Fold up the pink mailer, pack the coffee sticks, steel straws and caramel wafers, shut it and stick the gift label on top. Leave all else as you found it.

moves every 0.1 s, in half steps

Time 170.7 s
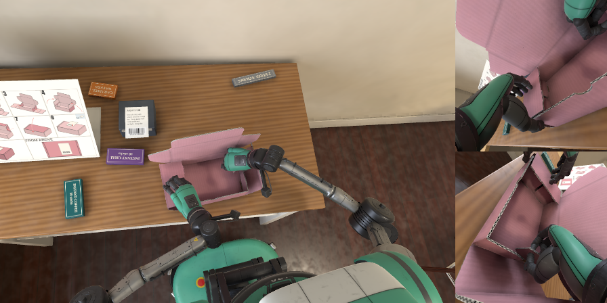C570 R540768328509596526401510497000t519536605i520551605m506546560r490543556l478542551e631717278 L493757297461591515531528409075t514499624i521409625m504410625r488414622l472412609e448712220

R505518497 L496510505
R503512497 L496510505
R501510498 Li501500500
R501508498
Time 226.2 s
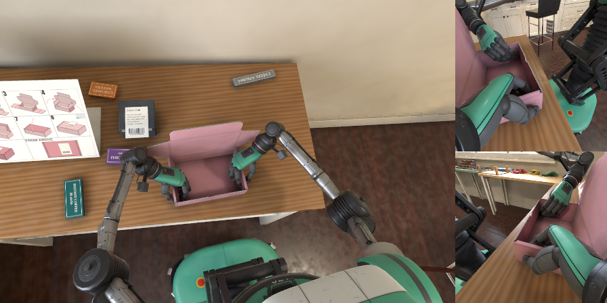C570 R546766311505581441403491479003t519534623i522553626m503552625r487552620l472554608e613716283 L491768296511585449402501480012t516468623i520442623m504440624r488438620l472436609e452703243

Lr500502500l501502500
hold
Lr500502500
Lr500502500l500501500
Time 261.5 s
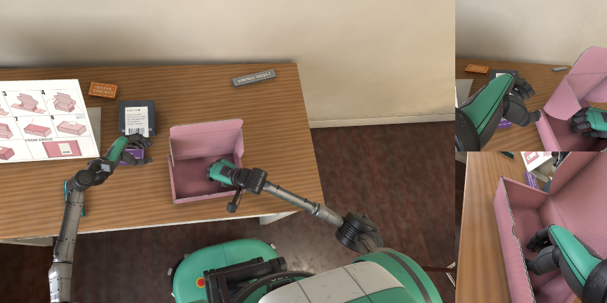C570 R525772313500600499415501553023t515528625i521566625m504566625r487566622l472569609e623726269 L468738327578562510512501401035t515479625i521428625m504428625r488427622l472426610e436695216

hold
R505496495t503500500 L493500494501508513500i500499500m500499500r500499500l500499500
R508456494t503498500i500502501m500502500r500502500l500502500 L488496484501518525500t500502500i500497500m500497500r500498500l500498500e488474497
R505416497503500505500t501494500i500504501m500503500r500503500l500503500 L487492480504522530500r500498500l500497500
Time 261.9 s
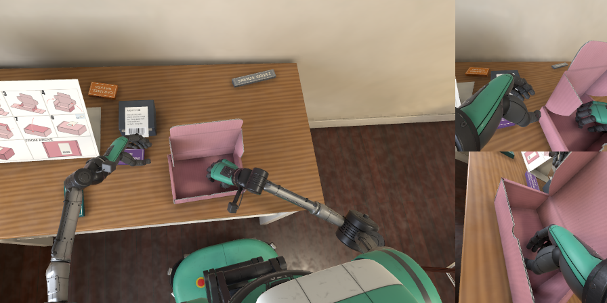C570 R526768313501600499415502553023t518528625i521566625m504566625r487567622l472569609e625726270 L466738325573568506506502400037t515479625i521427625m504427625r488427622l472425610e435693216

R508404494503500503500t498498499i500501500m500501500r500501500l500501500 L488490476504520530500r500498500
R515408483502504501500t497497499i500502500m500502500r500502500l500502500 L491490473504520530500t500502500i500498500m500498500r500498500l500498500
R528418475500508500500r500502500 L489492474504522530500t500502500r500498500
R549436474500510500500 L488494476504522530500t500503500i500498500m500498500r500498500l500498500
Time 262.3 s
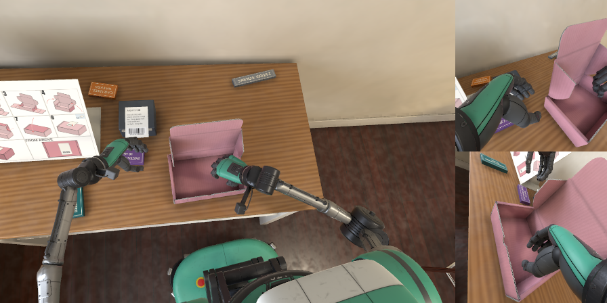C570 R529749310499600501417499556030t516524624i521569626m504569625r487570622l472572609e628723272 L463736320556583498490505401042t515481625i521424625m504424625r488424622l472422610e433688214

R567456475500510500500 L489494478504522530500r500498500
R583470480498508499500 L490492476504522530500t500503500i500498500m500498500r500498500l501497500
R591476486498508499500 L491494474502520530500i500498500m500498500r500498500
R593482508498506499500 L488494476505520528500t500503500i500497500m500497500r500497500l500497500
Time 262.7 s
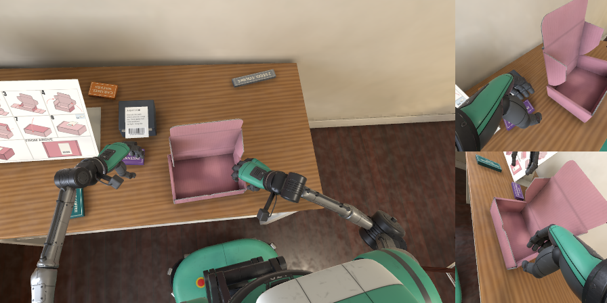C570 R546741306499600501421499561031t515524624i521569626m504570625r487571622l472572609e642720267 L460735314536593493473503404047t515484625i521422625m504422625r488422622l473419610e432684212

R590486527499506498500i500501500m500501500l500501500 L486494475505522526500t500502500r500498500
R581488535499506498500 L477496477506524524500t500503500i500497500m500497500r500497500l500498500
R569488534500508500500t500497500i500503500m500503500r500502500l500503500 L469498479507526521500
R550488529500510500500r500503500 L457500477510530517500t500503500i500497500m500497500r500497500l500497499
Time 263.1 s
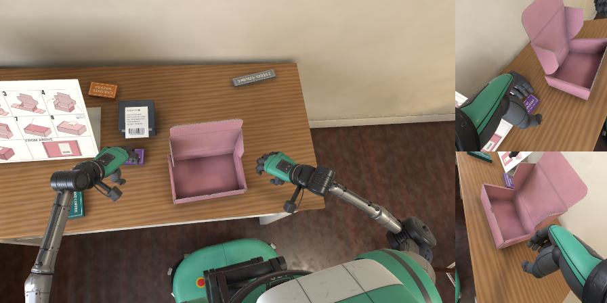C570 R563738312499600501424499565033t515523624i521571626m504571625r487571622l472573609e657711263 L454734310517598494456502410053t515487625i521419625m504419625r488419622l472417610e431681209

R535486522500512500500 L450500478511532513500
R523486521498512499500t500496500i500504500m500503500r500504500l500503500 L441502479509532511500t500504500i500497500m500497500r500497500l500496500
R517486519499512498500t500498500i500502500r500502500 L439502481510532509500t500502500l500498500
R517484519501514498500t500495500i500505500m500505500r500505500l500505500 L439504481510534509500t500504500i500496500m500496500r500496500l500497500
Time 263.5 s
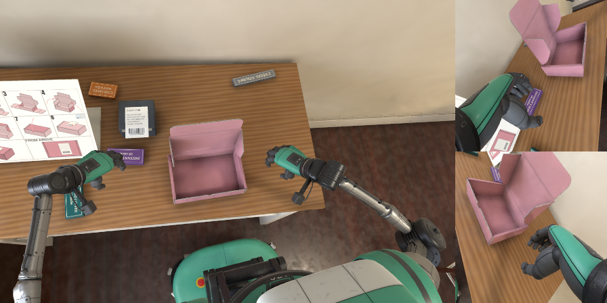C570 R569735316500600500430500571040t515519624i521575626m504574625r487575622l472577609e660708263 L442735305508600499436504424059t515490625i521416625m504416625r488416622l472412609e431680207

R517484519500514500500t500498500i500502500m500502500r500502500l500502500e507488504 L439502481510534509500t500502500i500498500m500498500l500499500
R518486518500514500500t500494500i500505500m500505500r500505500l501504500 L439502479510534509500t500504500i500496500m500496500r500496500l501500500
R517486519500514500500t500498500i500502500m500502500r500502500l500502500 L438500478512534510500l501500500
R515484519500514500500t500494500i500506500m500506500r500506500l501503500 L438504478511534511500t500504500i500496500m500496500r500497500l500497499
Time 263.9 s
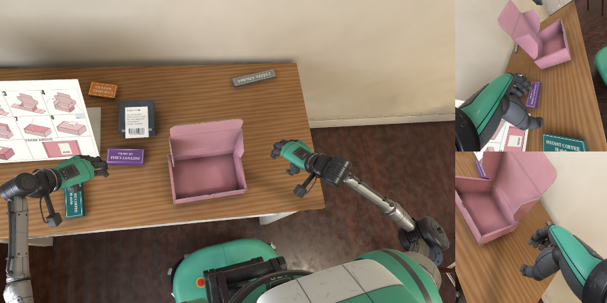C570 R573732320500600500438500578049t515515624i521579626m504579625r487579622l473581609e661706263 L428735301502600506418505443067t515494625i521412626m504412625r487412622l473412609e431681209

R516486517500512500500m500504500r500504500l500503500 L439504481509534511500l500498500
R509492511 L439502481510534509500t500504500i500497500m500497500r500496500l500496499
Rl500503500 L439502481510534509500i500497500m501497500l500496499e503500528
L436502478511532511500t501504500i500497500m501496500r500496500l500496498e500498529
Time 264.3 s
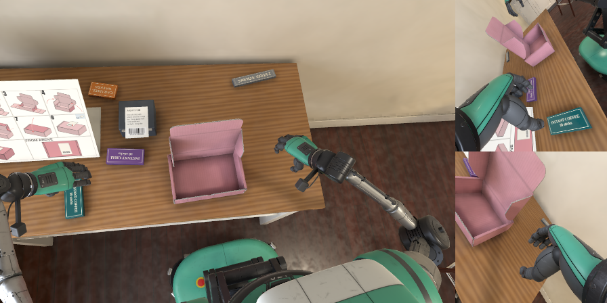C570 R575730323499600500442500582057t515511624i521583626m504583625r487583622l472584609e661706264 L415736297498599514406503466074t514498625i521409626m504409625r487408622l473407608e432682214

L441502481509530511500
L464502488505520505500
L488500497501508502500
hold
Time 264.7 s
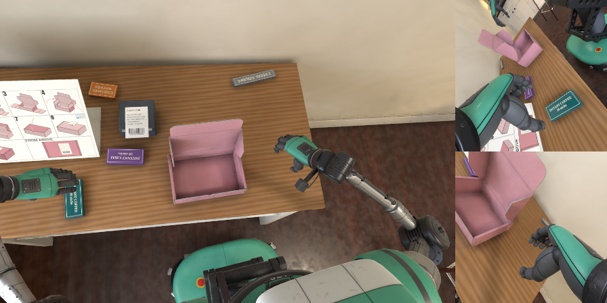C570 R575730323500600500442500582057t515511624i521583626m504583625r487583622l473586609e661706264 L407736295497598520402501480079t515500625i521407626m504406625r487406622l473408608e432683218

hold
hold
hold
L501500498
L501498496
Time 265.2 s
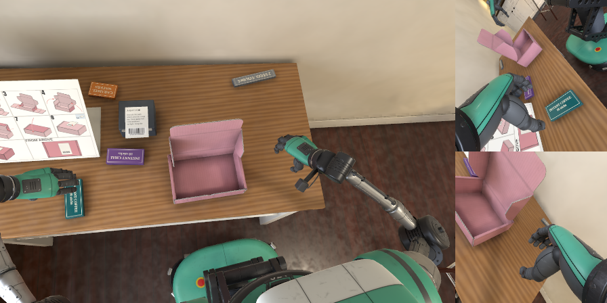C570 R575730323500600500442500582057t515511624i521583626m504583625r487583622l473586609e661706264 L407736295496598520402500480079t515501625i521407626m504406625r487406622l473408608e432682218

L501496496
hold
hold
L500500500
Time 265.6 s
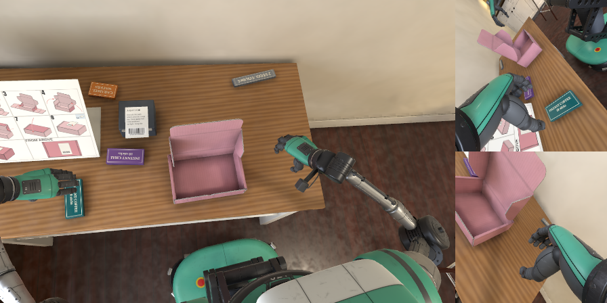C570 R575730323500600500442500582057t515511624i521583626m504583625r487583622l473586609e661706264 L407735294496598520402500480079t515501625i521407626m504406625r487406622l473408608e432682217

R500506500 L500506500e502514501
R500522500e499522502 L500522500e505540504
R500540500e499540502 L502542501e505566505
R500550500e501548502 L502552501498500499500e507576506
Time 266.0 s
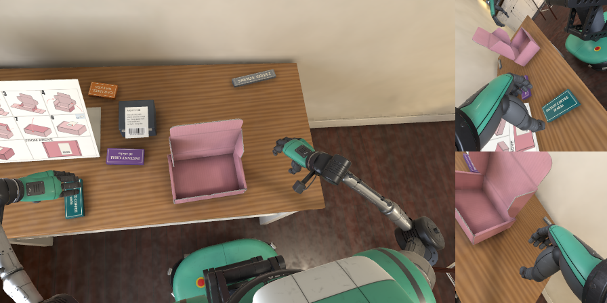C570 R575736323500600500442500582057t515511624i521583626m504583625r487583622l473586609e661710264 L407742294496598520402500480079t515501625i521407626m504406625r487406622l473408608e433690218

R499550502500502500500e501548502 L499552502e507576506
R500544500e501546504 L498544499e505570505
R501534498500500500500e502544509 L501532498e503566503
Re502532509 L501514498502500501500e503552503
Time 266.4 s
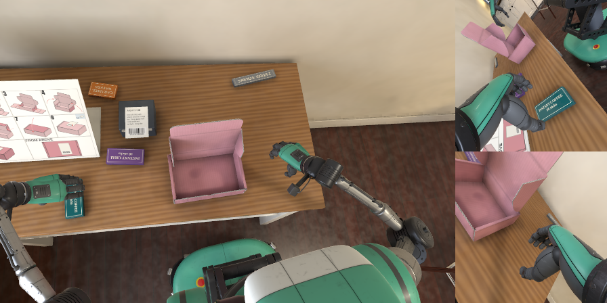C570 R575745323500600500443500582057t515511624i521583626m504583625r487583622l473586609e661720265 L407751294496598519402500480079t515501625i521407626m504406625r487406622l473408608e434705219

L500500500e503528503
hold
hold
hold
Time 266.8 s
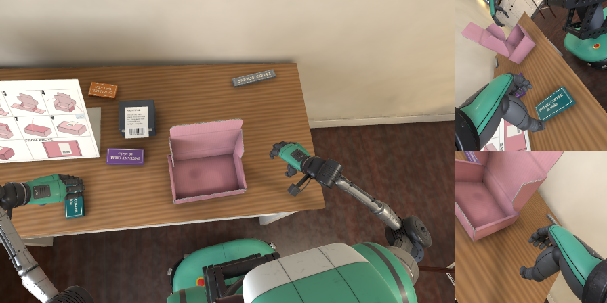C570 R575745323500600500443500582057t515511624i521583626m504583625r487583622l473586609e661722266 L407750294496598520402500480079t515501625i521407626m504406625r487406622l473408608e434709219

L500508500
L502538501500498500500
L502570499t500499500m500501500r500501500l499497499
L503580497500498500500t500496500i500502500
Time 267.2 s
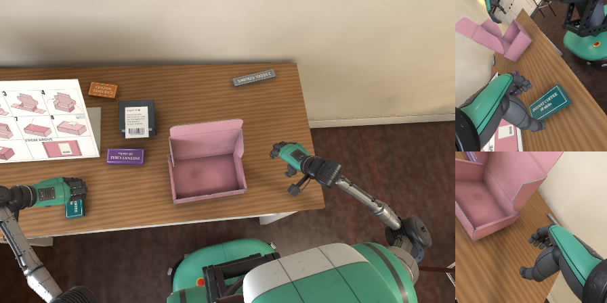C570 R575745323500600500443500582057t515511624i521583626m504583625r487583622l473586609e661722266 L407760294496598520402500479078t515500625i521407626m504406625r487406622l473407608e435711219

L502574499t500499500m500502500r500502500l499499500
L501562498t500499500i500501500m500501500r500502500
L501548498t500492500i500504500m500503500r500502500
L502528501t500498500i500501500m500501500
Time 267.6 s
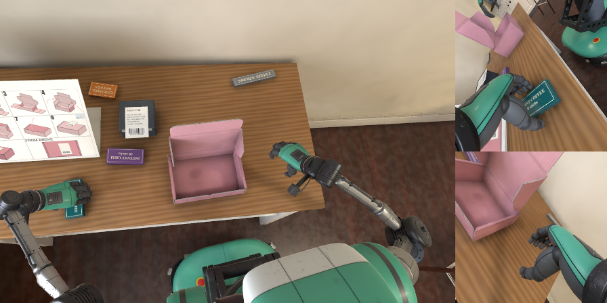C570 R575745323500600500443500582057t515511624i521583626m504583625r487583622l473586609e661722266 L408772293496598520402500479071t516495625i521410625m504408625r487408622l472407608e438715221

Lt500492500i500505500m500503500
L500504500t499503500i500499500m499500500
Lt499499500i500502500m500503500r500502500l500502501
Lt500497500i500505500m500505500r500505500l500505501
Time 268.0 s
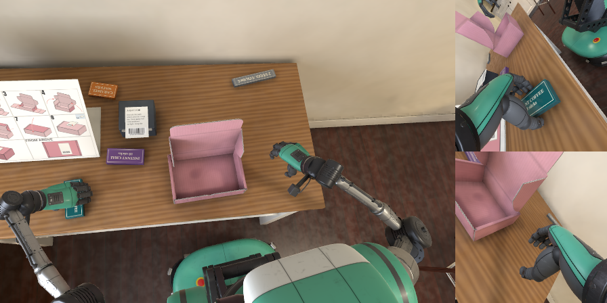C570 R575745323500600500443500582057t515511624i521583626m504583625r487583622l473586609e661722266 L408772293496598520402501479068t515494625i521411625m504411625r488409622l472408608e438716221

Lt500497500
L498504499499498502500t500497500m500505500r500505500l500505500
Lt500497500i500506500m500505500r500505500l500506500
Lm500505500r500505500l500506500
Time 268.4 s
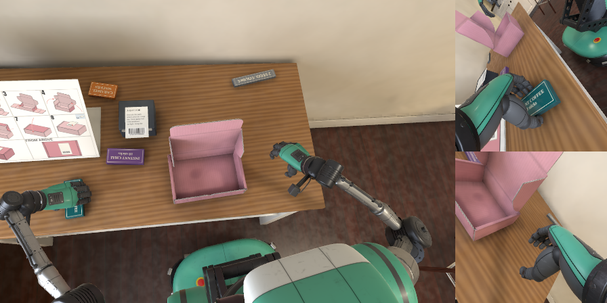C570 R575745323500600500443500582057t515511624i521583626m504583625r487583622l473586609e661722266 L408772294496598520402501478060t515490625i521412625m504417625r488416622l472416609e438716221

Lm500505500r500505500l500506500
Lt500497500i500506501m500505500r500505500l500506500
Lm500505500r500505500l500506500
Lt500501500i500506500m500501500r500505500l500506500
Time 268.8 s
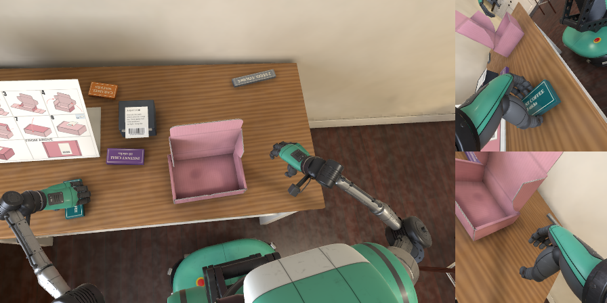C570 R575745323500600500443500582057t515511624i521583626m504583625r487583622l473586609e661722266 L408772294496598520402501478057t515489625i521414626m504422626r488421622l472424609e438716221

Li500504500r500505500l500506500
Lr500500499l500506500
Li500505500r500499500l500506500
Lm500499500l500505500
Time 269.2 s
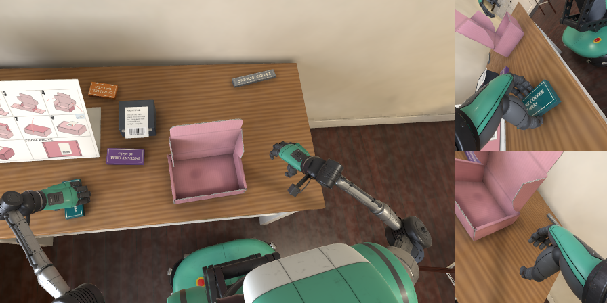C570 R575745323500600500443500582057t515511624i521583626m504583625r487583622l473586609e661722266 L408772293496598520402501478058t515491625i521415625m504422626r487422622l472431609e438716221

Ll500505500
Ll500505500
Ll500505500
Ll501505500
